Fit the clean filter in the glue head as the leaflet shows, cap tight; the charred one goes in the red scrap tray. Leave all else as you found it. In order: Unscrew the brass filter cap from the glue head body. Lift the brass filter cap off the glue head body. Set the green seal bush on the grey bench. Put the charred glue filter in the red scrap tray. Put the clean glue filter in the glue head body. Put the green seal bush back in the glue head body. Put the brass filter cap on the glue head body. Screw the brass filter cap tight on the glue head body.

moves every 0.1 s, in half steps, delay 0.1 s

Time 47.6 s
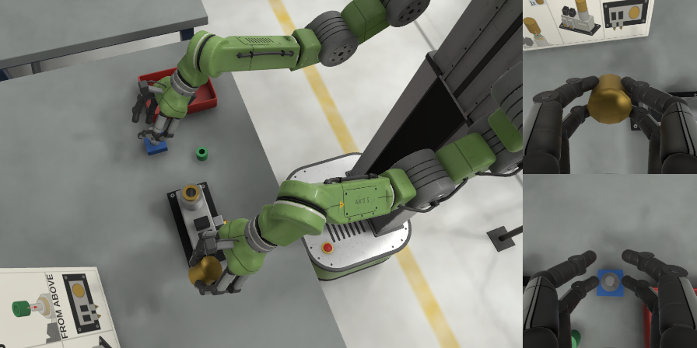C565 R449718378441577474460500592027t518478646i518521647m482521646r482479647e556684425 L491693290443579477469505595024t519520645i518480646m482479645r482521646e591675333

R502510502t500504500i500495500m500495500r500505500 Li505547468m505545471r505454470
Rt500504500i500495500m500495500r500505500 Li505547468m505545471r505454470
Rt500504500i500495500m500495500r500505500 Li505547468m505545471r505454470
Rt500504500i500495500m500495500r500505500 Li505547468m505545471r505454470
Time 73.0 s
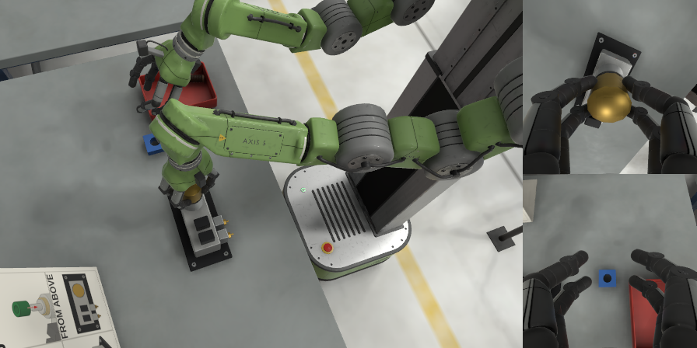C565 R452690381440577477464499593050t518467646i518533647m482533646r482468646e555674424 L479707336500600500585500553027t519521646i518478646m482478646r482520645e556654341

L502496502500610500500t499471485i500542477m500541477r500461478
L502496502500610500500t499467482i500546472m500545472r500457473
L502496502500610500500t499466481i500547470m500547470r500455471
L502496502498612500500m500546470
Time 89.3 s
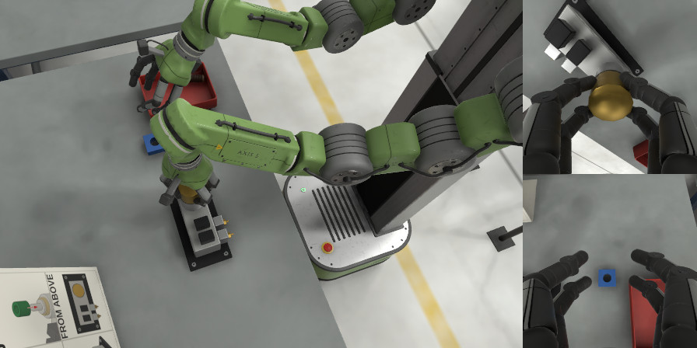C565 R453690382440577477464500593050t518467646i518533647m482533646r482468646e555672425 L479707336500600501408500540024t525517645i518477646m482483645r482519645e552669340

L502496496498504502500t499502500i500499500r500501500
L502494496t499503500m500499500r500501500
L502476496t499502499i500500499m500499499r500502499
L502454494t498506500i500496500m500493500r500505500
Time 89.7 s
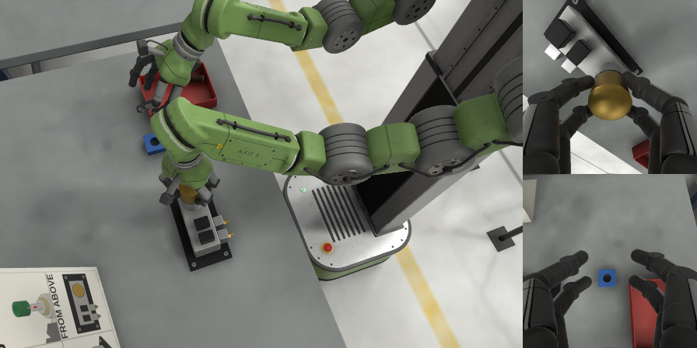C565 R452691382440577477464500593050t518467646i518533647m482533646r482468646e555673425 L479706336500600500409500540031t525521645i518474646m482479646r482522646e552668341

L506440484498496506500t497513501i500489500m500487500r500513500
L511440472496488512500t497516501i500486500m500482499r500519500
L519460456494480518500t497511501i500491500m500486500r500513500
L523478442492474524500t497505500i500497500m500494500r500505500
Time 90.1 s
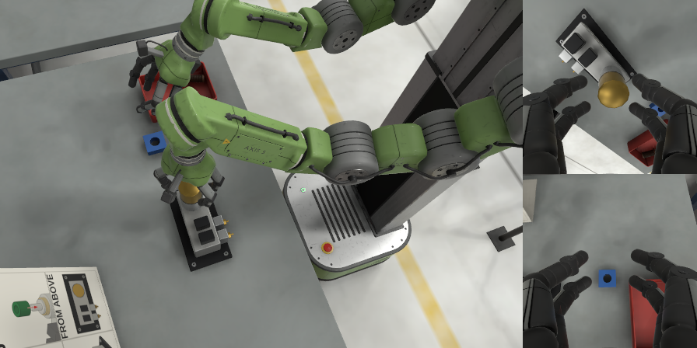C565 R452690381440577477464500593050t518467646i518533647m482533646r482468646e555673425 L481695330491600497406493533058t521537646i518462646m482462646r482539646e556666339

L525488433493470528500m500500501r500499501
L523488434495470528500
L521488434497470528500
L521490436499470528500
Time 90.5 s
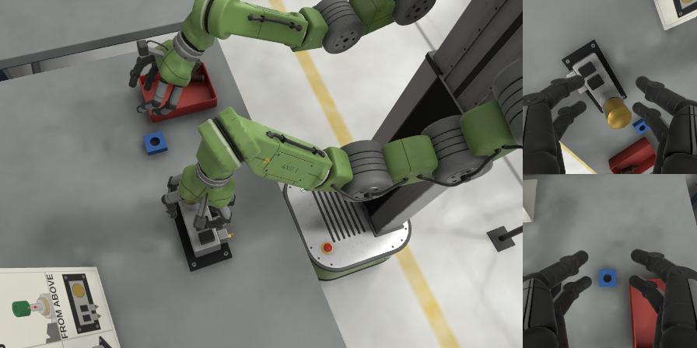C565 R452690381440577477464500593050t518467646i518533647m482533646r482468646e555672425 L484692315472595489404473512060t519538646i518462646m482462647r482538647e564676334

L521490438499472530500t499500501
L521490442501474528500
L517492454500480522500
L513494468500486516500
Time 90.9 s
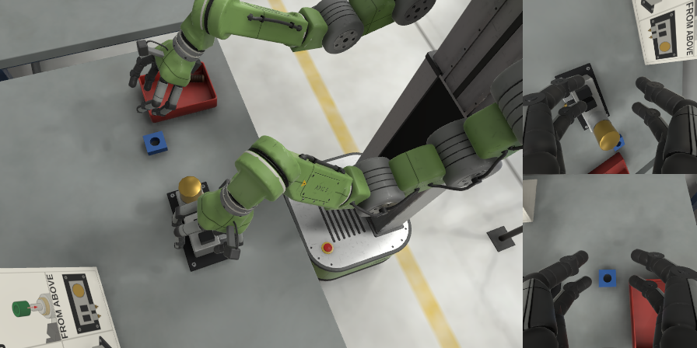C565 R453690381440577477464500593050t518467646i518533647m482533646r482468646e555672425 L488690303456588483411454494060t518538647i518462646m482462647r482538647e572684331

L508496484
L502498496500498504500
hold
hold
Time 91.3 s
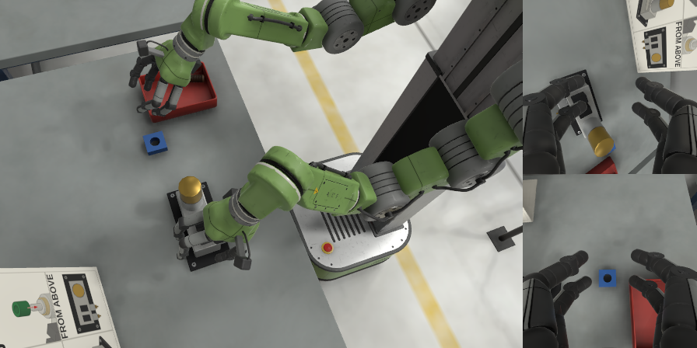C565 R452690381440577477464499593050t518467646i518533647m482533646r482468646e555672425 L488690300452586482414450491060t518538647i518462646m482462647r482538647e574685330

L504498500
hold
R500508512t500505500i500495500m500495500r500505500
R497526530
R493546548t500505500i500495500m500495500r500505500
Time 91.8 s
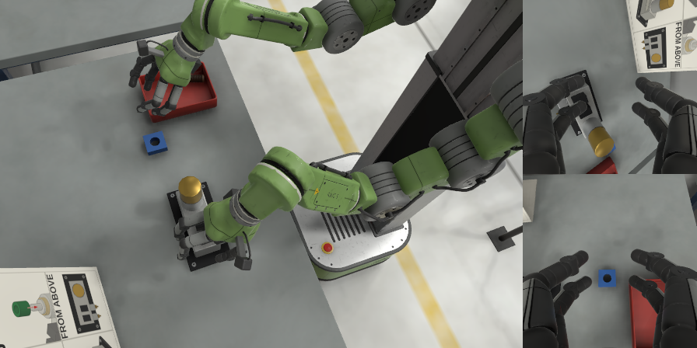C565 R452692383440577477464499593045t518470646i518531647m482530646r482470646e556674426 L488690300452586482414450491060t518538647i518462646m482462647r482538647e574685330

R489560566498500502500t500505500i500495500m500495500r500505500
R487570574t500503499i500495499m500495499r500505499
R488572576t500515496i500478493m500478493r500522493 L502498502
R487572572500500502500t500503500i500494499m500495499r500505499
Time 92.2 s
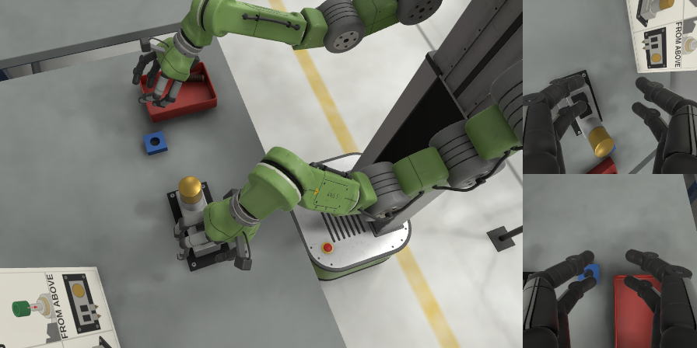C565 R449706397440576476463500593033t518476646i518524646m482524646r482476646e560679431 L488690300453586482414451491060t518538647i518462646m482462647r482538647e574685330

R489572568t500513496i500481494m500482494r500518494
R491572552t500493502i500510503m500510503r500490503
R491570528t500493502
R484558506m500513504r500487504
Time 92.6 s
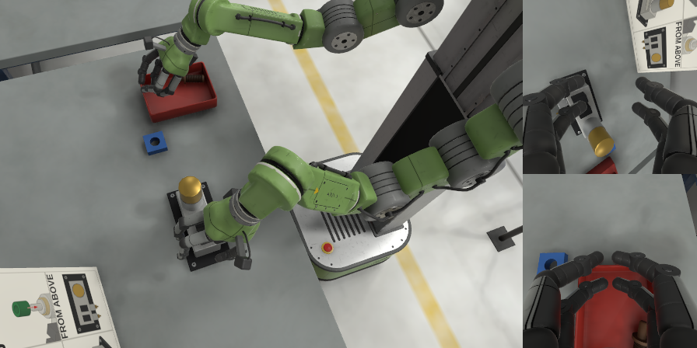C565 R447722410440576476463500593017t518482645i518515644m482515644r482485644e561684434 L488690301453586482414451491060t518538647i518462646m482462647r482538647e574685330

R476536490
R468516483
R464504479
R464498479
